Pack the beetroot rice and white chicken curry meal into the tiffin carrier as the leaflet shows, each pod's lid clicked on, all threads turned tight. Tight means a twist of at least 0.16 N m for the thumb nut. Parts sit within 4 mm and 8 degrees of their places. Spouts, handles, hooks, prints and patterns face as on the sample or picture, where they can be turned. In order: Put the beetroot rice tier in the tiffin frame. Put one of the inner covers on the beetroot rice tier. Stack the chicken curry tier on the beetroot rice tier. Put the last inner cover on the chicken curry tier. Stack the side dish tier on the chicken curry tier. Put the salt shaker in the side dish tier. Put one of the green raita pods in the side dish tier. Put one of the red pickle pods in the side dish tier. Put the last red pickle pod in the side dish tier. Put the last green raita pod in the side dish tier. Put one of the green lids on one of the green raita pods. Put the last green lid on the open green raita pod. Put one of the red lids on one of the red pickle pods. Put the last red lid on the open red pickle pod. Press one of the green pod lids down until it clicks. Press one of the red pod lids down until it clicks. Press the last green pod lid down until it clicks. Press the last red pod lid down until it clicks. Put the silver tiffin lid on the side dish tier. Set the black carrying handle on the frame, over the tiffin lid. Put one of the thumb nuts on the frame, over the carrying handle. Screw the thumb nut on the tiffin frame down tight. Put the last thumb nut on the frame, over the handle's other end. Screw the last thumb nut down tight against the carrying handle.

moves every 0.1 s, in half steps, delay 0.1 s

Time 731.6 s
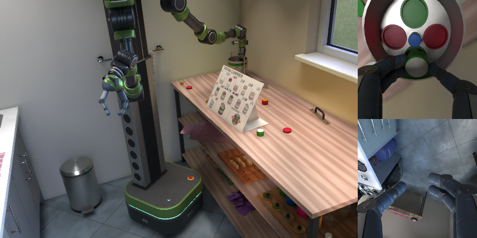C526 R429636570499586450580531551036t500473645i512526647m488526647e435656666 L618696898500600500544500590033t500526645i512476646m488476646e545631826

hold
hold
L500506497498500501500
L500516497497500503500
L501522494
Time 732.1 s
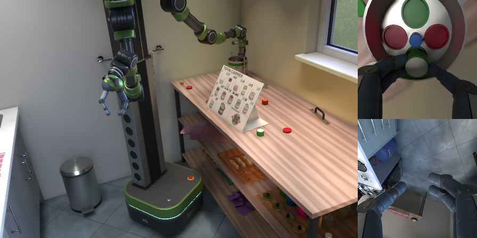C526 R429637570499586450580531551036t500473645i512526647m488526647e435656666 L618696898500600500544500590033t500526645i512476646m488476646e545631826

L499524496
L499520498
L497516500
L497508500
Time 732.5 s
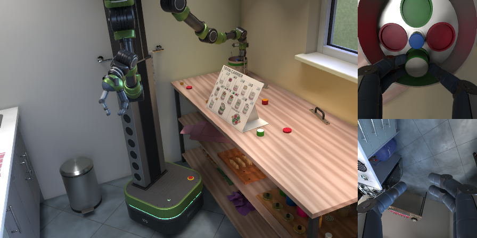C526 R429637570499586450580531551036t500473645i512526647m488526647e435656666 L618701897499600499544502590033t500526645i512476646m488476646e547629826

hold
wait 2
L497498500500498500500t500493498i500507498m500506498
Lt500499500i500501500m500501500
Lt500501500i500499500m500498500
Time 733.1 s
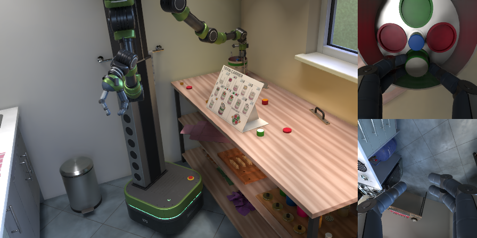C526 R429637570499586450580531551036t500473645i512526647m488526647e435656666 L618702898499600499543502590033t500526645i512476646m488476646e547629827

Lt500502500i500497500m500497500
L499486498t500502500
L499470498
L497448497503496495500m500499500
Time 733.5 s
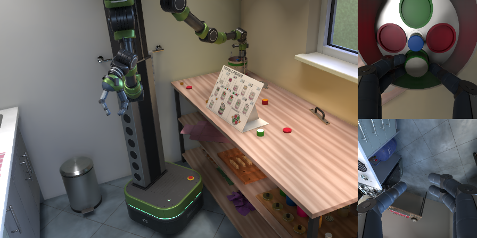C526 R429637570499586450580531551036t500473645i512526647m488526647e435656666 L618702898499600499543502590038t500528645i512473647m488473646e547629827

L498434494508488488500i500499500m500499500
L504424483513472478500m500499500
L513422468517456470500m500499500
L524430448513444466500m500499500
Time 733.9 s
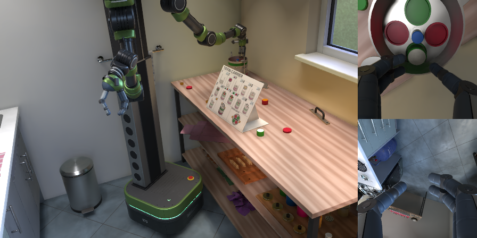C526 R429636570499586450580531551036t500473645i512526647m488526647e435656666 L619691897505600503536495593040t500529645i512472647m488472646e543634822

L532442432509440464500
L541456418500438463500t500501500
L542472410495438463500
L543484404488438463500
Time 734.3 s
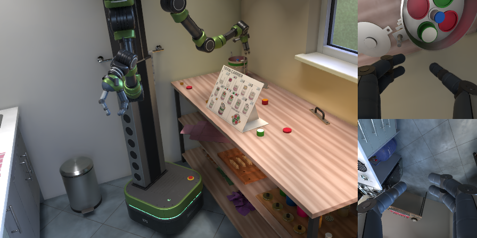C526 R429637570499586450580531551036t500473645i512526647m488526647e435656666 L625680886524596515499485599040t500529645i512472647m488472646e541641812

L542494400482438463500
R497500500 L539502397476438465500
L538506395473438468500
L534512394469440469500
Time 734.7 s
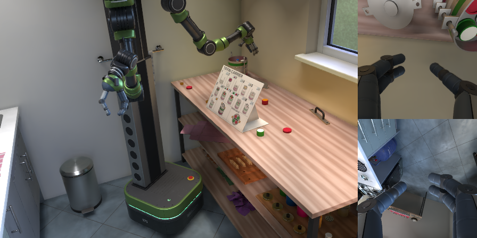C526 R429637570499586450580531551036t500473645i512526647m488526647e435656666 L633679868539590518460499591041t500530645i512472647m488472646e542643804

L530516392466440471500
L525520390464440475500
L523522390461440478500
L517526389459440482500
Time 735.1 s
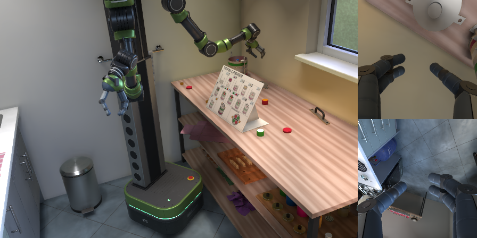C526 R429637570499586450580531551036t500473645i512526647m488526647e435656666 L638681851548586517434522572041t500530645i512472647m488472646e544644799

L514528389456440485500
L508530389457442489500
L506532388457442492500
L500534391456440498500
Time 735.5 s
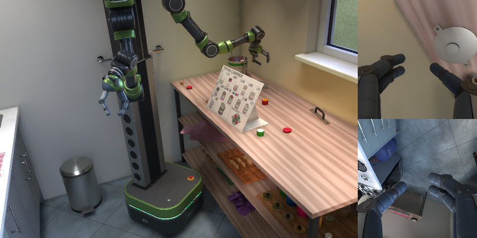C526 R429637570499586450580531551036t500473645i512526647m488526647e435656666 L642687828552584514416546529041t500530645i512472647m488472646e545643794

L497536390456440500500
L494536393457440505500
L490538394458440506500
L486538397459438511500
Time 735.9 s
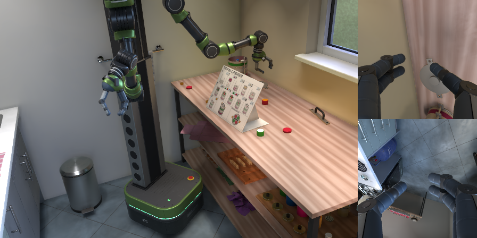C526 R429637570499586450580531551036t500473645i512526647m488526647e435656666 L642694808548587510414549484041t500530645i512472647m488472646e546643790

L482540398462438514500
L479540400466438518500
L476542403468438521500
L476542406471438524500
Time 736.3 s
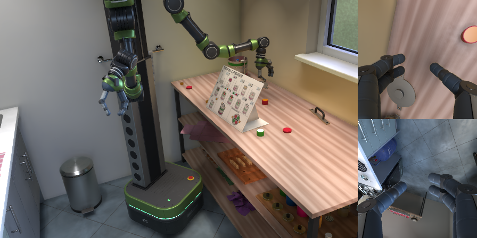C526 R429637570499586450580531551036t500473645i512526647m488526647e435656666 L640701789537593506425534443041t500530645i512472647m488472646e546644787

L474544410476438528500
L476546416480438532500
L476546424485442536500
L481540443490452535500
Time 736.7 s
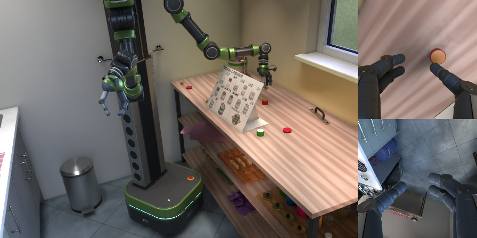C526 R429637570499586450580531551036t500473645i512526647m488526647e435656666 L635709772519598503450512414041t500530645i512472647m488472646e547643783

L485532460495466528500
L492518481497480518500
hold
hold
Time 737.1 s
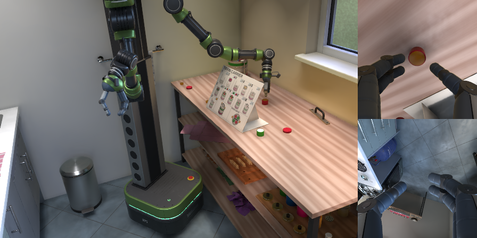C526 R429637570499586450580531551036t500473645i512526647m488526647e435656666 L632716764500600501471501404041t500530645i512472647m488472646e553639781

hold
hold
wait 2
L501500502
hold
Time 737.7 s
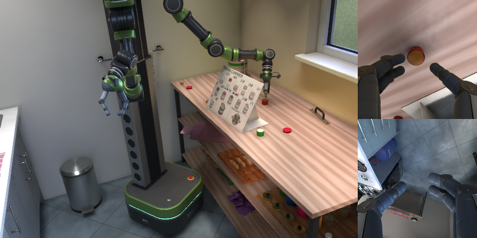C526 R429637570499586450580531551036t500473645i512526647m488526647e435656666 L632716764499600500472500404041t500530645i512472647m488472646e554639781

hold
hold
L494514502t500504500i500496500m500496500
L491530505
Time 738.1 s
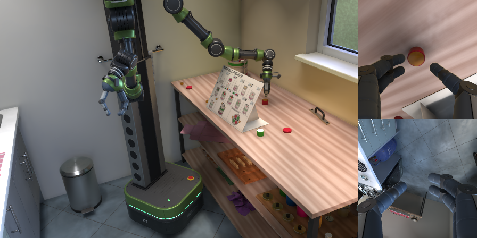C526 R429637570499586450580531551036t500473645i512526647m488526647e435656666 L632716764499600500472500404041t500530645i512472647m488472646e554638781

L487550506499500498500
L488558505
L490550503
L494532502
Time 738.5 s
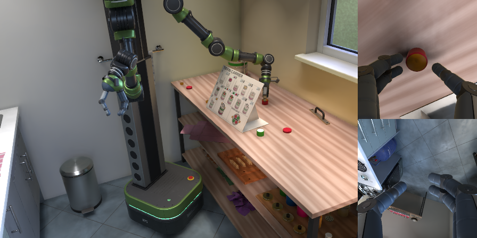C526 R429637570499586450580531551036t500473645i512526647m488526647e435656666 L631726764500600500471500404048t500533645i512468647m488468646e555637781

hold
hold
L498498501
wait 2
Lt500497501i500504500m500504500
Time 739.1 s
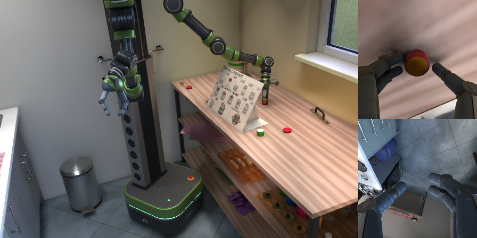C526 R429637570499586450580531551036t500473645i512526647m488526647e435656666 L630729764500600500471500404048t500533645i512468647m488468646e557636781

Lt500496500i500505500m500505500
L500498500500498500500t500495500i500505500
Lt500495500i500505500m500505500
L497498500t500496500i500505500m500505500
Lt500496500i500505500m500505500
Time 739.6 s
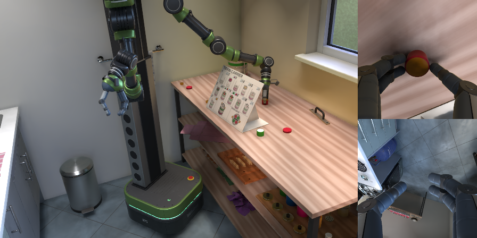C526 R429637570499586450580531551036t500473645i512526647m488526647e435656666 L631729764500600500472500404038t500529645i512473647m488473646e558635781

Lt500499500i500501500m500501500
L498496501t500494499i500504499m500504499
L498488501t500487496i500509497m500508497
L500474500t500483494i500513496m500512496
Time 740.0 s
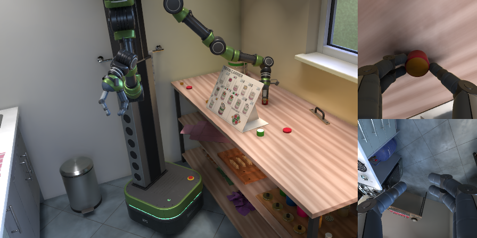C526 R429637570499586450580531551036t500473645i512526647m488526647e435656666 L630728764500600500472500404035t500527646i512475647m488475647e557636781

L503450503502496499500
L508426504502490499500i500514496m500513497
L518404509500480500500
L530390511500472500500
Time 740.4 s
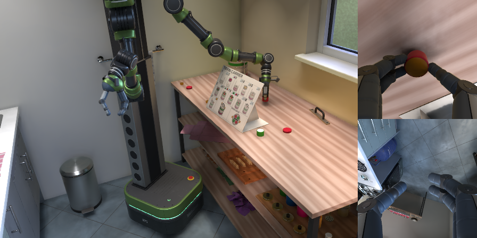C526 R429637570499586450580531551036t500473645i512526647m488526647e435656666 L631721765500600501475501403033t500525645i512475647m488476646e553639781

L541380518500468500500
L549378521500466500500
L552376527500466500500
L551376530500466500500
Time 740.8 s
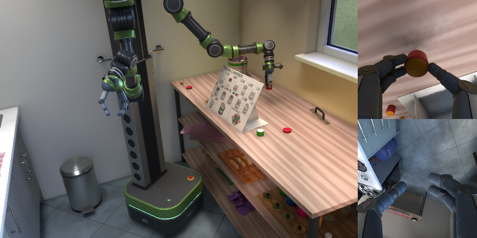C526 R429637570499586450580531551036t500473645i512526647m488526647e435656666 L638701767500600500493500400032t500525645i512475647m488476647e553639783

L547376534500466500500
L544374537500466500500
L537374542500464500500
L530376548500464500500
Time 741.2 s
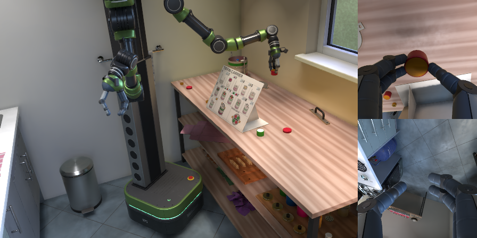C526 R429637570499586450580531551036t500473645i512526647m488526647e435656666 L647679773500600500514500401032t500525644i512475647m488476647e559634785

L516378557500464500500
L506382563500466500500
L486394577500466500500
L468416584500466500500
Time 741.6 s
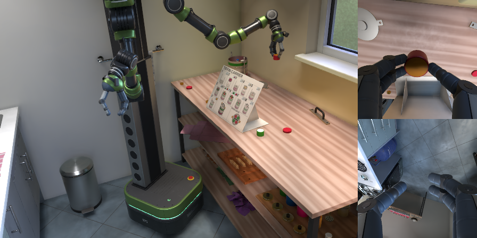C526 R429637570499586450580531551036t500473645i512526647m488526647e435656666 L652657783500600500536500407032t500525644i512475647m488476647e564629789

L450460586500466500500
L442508580500464500500
L448562562500466500500
L459592542500466500500
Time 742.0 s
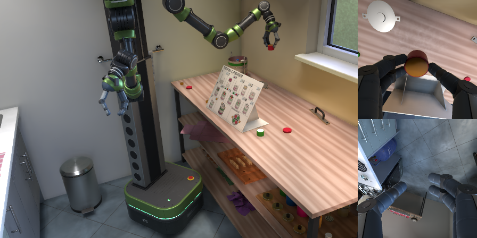C526 R429637570499586450580531551036t500473645i512526647m488526647e435656666 L645648797500600500555500417032t500525644i512475647m488476647e560632796

L475594521501474502500
L488574510503480500500
L495542504
L496516501500494500500
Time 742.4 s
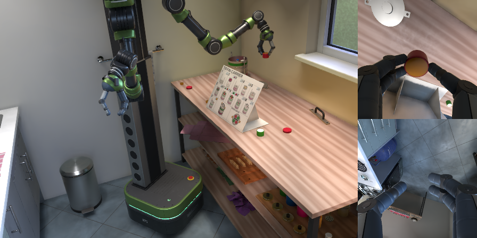C526 R429637570499586450580531551036t500473645i512526647m488526647e435656666 L639663803500600500569500428032t500525644i512475647m488476647e550640796

L496502501
hold
hold
hold
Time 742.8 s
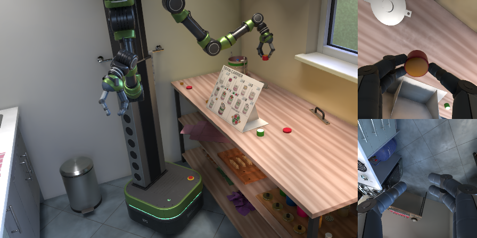C526 R429637570499586450580531551036t500473645i512526647m488526647e435656666 L639666803500600500571500430032t500525644i512475647m488476647e549641795

hold
hold
L497496500
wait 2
L497498500
hold
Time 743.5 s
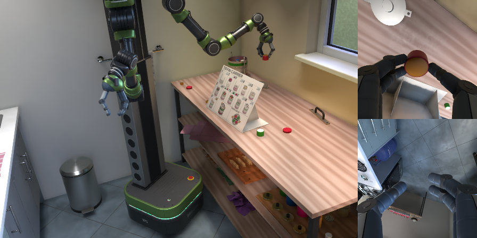C526 R429637570499586450580531551036t500473645i512526647m488526647e435656666 L639665803500600500571500429032t500525644i512475647m488476647e549641795

hold
B501499504
B503498514
B506496529
B508494543
B510492555
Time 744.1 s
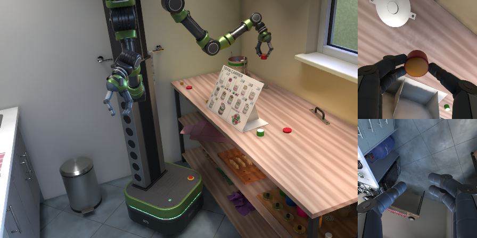C526 R437637568501586450578531555036t500473645i512526647m488526647e439656665 L637665810500600500574500433032t500525644i512475647m488476647e547641798

B512491564
B514491570
Lt500486497m500513496 B514491572
B513491570
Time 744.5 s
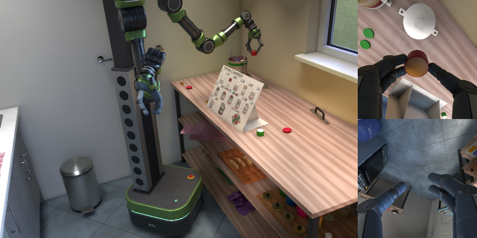C526 R473637563510586451566531568036t500473645i512526647m488526647e457656659 L624665838500600500585500447032t500525644i512475647m488476647e538641810

B512491565
B511493557
B509494545
B506496531
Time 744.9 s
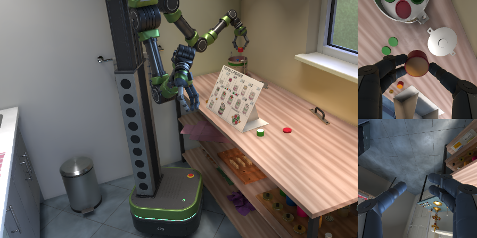C526 R511637566520586454551531580036t500473645i512526647m488526647e476656656 L606666865500600500594500465033t500526645i512476646m488476646e527641821

B503498516
hold
hold
hold
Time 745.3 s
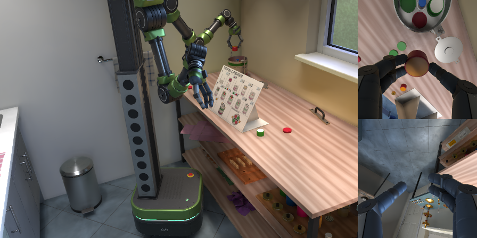C526 R523637568522587455547531583036t500473645i512526647m488526647e482656656 L599666873500600500596500471033t500526645i512476647m488476646e523641824

hold
hold
hold
R498508498e500508500 L498506498e500506500
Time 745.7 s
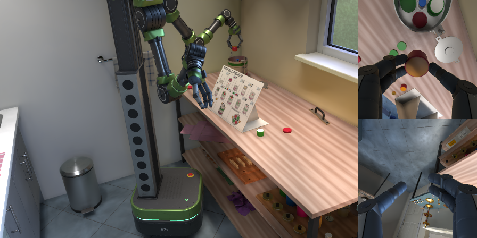C526 R522637568522586455547531583036t500473645i512526647m488526647e482656656 L599666873500600500596500471033t500526645i512476647m488476646e523641824

R496518499e500518500 L496516499e500518500
R496534499e502534500 L496532499e500534500
R498546500e500546500 L498544500e500544500
R498558500e497552505 L498556500e500552500
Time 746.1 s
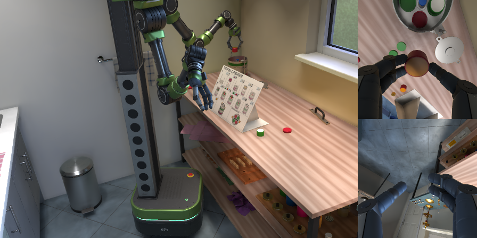C526 R522640568522586455547531583036t500473645i512526647m488526647e482659657 L599669873500600500596500471033t500526645i512476647m488476646e523644824

R498562500e495554507 L500560500e500552498
R498558498e497552505 L498556498e500552498
R496552499e500550500 L498550498e500550500
R496548499e502550498 L498546498e500550500
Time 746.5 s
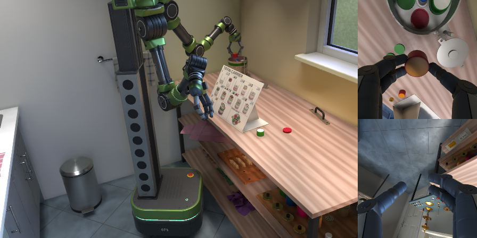C526 R522650568522586455547531583036t500473645i512526647m488526647e481668658 L599679873500600500596500471033t500526645i512476646m488476646e523653823

R498548498e502550498 L498546500e502550502
R498550498e502550498 L498546500e502550502
R498550498e502550500 L498548500e502550500
R498548500e502550500 L498548498e500550500
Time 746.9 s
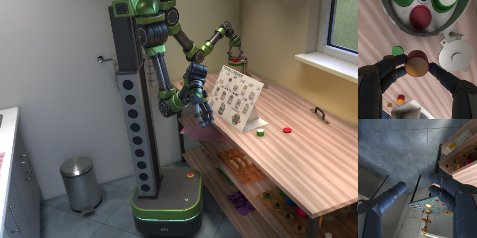C526 R522659568522586455547531583036t500473645i512526647m488526647e481677657 L599688873500600500596500471033t500526645i512476646m488476646e523662823

R498550500e502550500 L498548498e500550500
R498550500e502550500 L498548498e502550500
R498550498e502550500 L498548498e502550500
R498550498e502550500 L498548500e502550500
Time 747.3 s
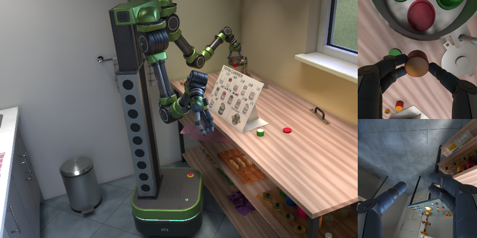C526 R522669568522586455547531583036t500473645i512526647m488526647e481686658 L599697873500600500596500471033t500526645i512476647m488476646e523671823

R498546498e503550495 L498544500e502548502
R498536498e508546490 L498534500e505546503
R498520498e506530491 L498518498e505530503
L498506498
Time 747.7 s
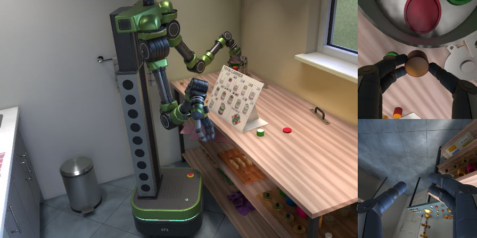C526 R522677568522586455547531583036t500473645i512526647m488526647e482695657 L599706873500600500596500471033t500526645i512476646m488476646e523680823

hold
Lt500485495
R498502500
hold
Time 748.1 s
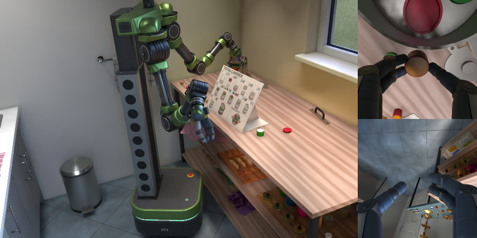C526 R522678568522586455547531583036t500473645i512526647m488526647e482697656 L599707873500600500596500471033t500526645i512476646m488476646e523682824

hold
L498466500
L498430500500498500500
L498392502
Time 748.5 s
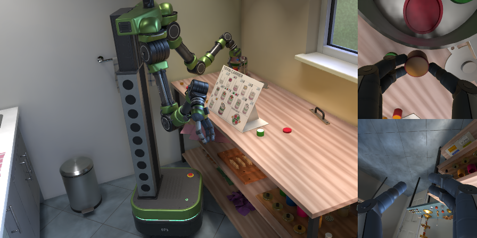C526 R522678568522586455547531583036t500473645i512526647m488526647e482697656 L599706873500600500596500471032t500525645i512476647m488476646e523682824

L502376508500498500500
L507374523500498500500
L514384544500496500500
L522422575
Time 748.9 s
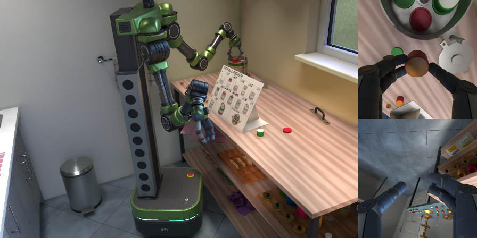C526 R522678568522586455547531583036t500473645i512526647m488526647e482697656 L600685874500600500596500472032t500525645i512476647m488476646e529675830

L532464600
L537510615500498500500
L537538617500496498500
L536562611
